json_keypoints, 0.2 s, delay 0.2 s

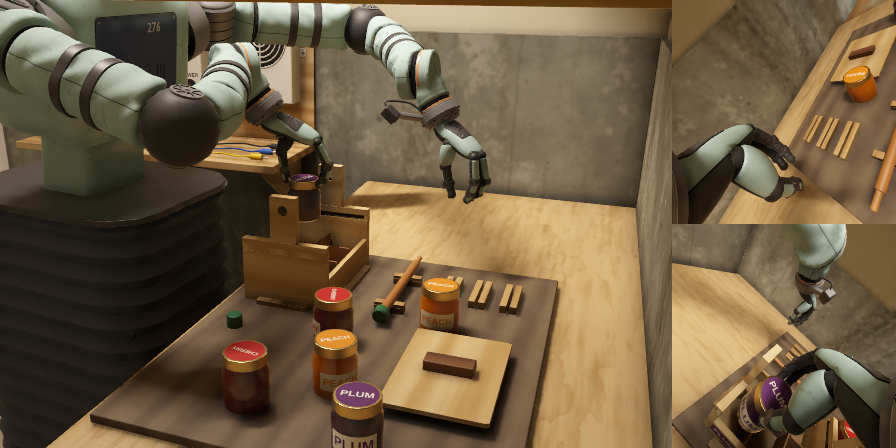R 342 81 963, -2 14 -99, 99 17 0, 40, tips 13 12 105, 20 65 106, 5 65 105. L 575 170 942, 0 0 -100, -97 26 0, 18, tips 12 -23 105, 20 -54 106, 6 -54 105. Base. Camera 858 -893 1272, -40 85 -33, 90 43 0
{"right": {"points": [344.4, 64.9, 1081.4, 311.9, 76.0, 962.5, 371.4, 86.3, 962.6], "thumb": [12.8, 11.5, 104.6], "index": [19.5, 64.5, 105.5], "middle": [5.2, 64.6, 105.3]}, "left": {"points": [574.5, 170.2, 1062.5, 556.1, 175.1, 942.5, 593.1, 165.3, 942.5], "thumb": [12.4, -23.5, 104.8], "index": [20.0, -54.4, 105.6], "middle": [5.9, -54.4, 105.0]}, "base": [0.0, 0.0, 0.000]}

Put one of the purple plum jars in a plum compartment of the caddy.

{"right": {"points": [348.7, 67.3, 1073.3, 320.1, 79.7, 955.2, 365.1, 87.5, 954.0], "thumb": [16.9, 54.4, 87.5], "index": [17.2, 39.9, 98.6], "middle": [4.7, 41.9, 96.9]}, "left": {"points": [574.6, 170.1, 1062.5, 556.2, 175.0, 942.5, 593.1, 165.2, 942.5], "thumb": [12.5, -23.9, 104.1], "index": [19.9, -54.3, 104.7], "middle": [5.9, -54.3, 105.0]}, "base": [0.1, 0.0, 0.000]}
